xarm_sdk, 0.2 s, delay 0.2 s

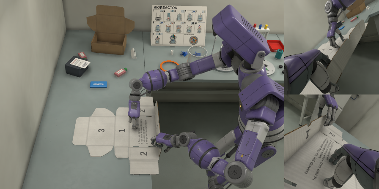R 567 -96 818, 1 -3 -100, 9 100 -2, 50, tips 15 14 124, 24 79 126, 7 79 125, -10 40 66. L 441 104 847, 16 -11 -98, -81 55 -19, 50, tips 15 -15 124, 24 -80 125, 6 -79 125, -10 -40 66. Base. Camera 624 1122 2137, -5 -74 -67, -100 3 4
right.set_servo_cartesian([566.6, -96.4, 818.4, -178.6, 0.6, 175.0])
right.set_gripper_position(442)
right.move_thumb(15.0, 14.2, 124.4)
right.move_index(24.2, 79.2, 125.6)
right.move_middle(6.6, 79.0, 125.4)
right.move_ring(-9.8, 40.4, 66.2)
left.set_servo_cartesian([441.0, 103.9, 846.7, -168.8, 0.1, -124.3])
left.set_gripper_position(441)
left.move_thumb(14.8, -14.6, 124.3)
left.move_index(23.5, -79.7, 125.3)
left.move_middle(5.8, -79.0, 125.3)
left.move_ring(-9.8, -40.2, 66.3)
base.move(0.0, 0.0, 0.0)

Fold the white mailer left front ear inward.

right.set_servo_cartesian([561.0, -101.5, 801.1, -176.1, 0.1, 175.1])
right.set_gripper_position(451)
right.move_index(25.6, 80.5, 126.6)
right.move_middle(6.6, 80.4, 126.0)
right.move_ring(-10.6, 40.4, 66.3)
left.set_servo_cartesian([461.1, 105.6, 842.7, -170.1, 0.0, -130.5])
left.set_gripper_position(438)
left.move_thumb(15.0, -14.8, 124.6)
left.move_index(23.7, -79.5, 124.6)
left.move_middle(5.8, -79.2, 125.3)
left.move_ring(-10.5, -40.2, 65.8)
base.move(0.1, -0.1, 0.0)
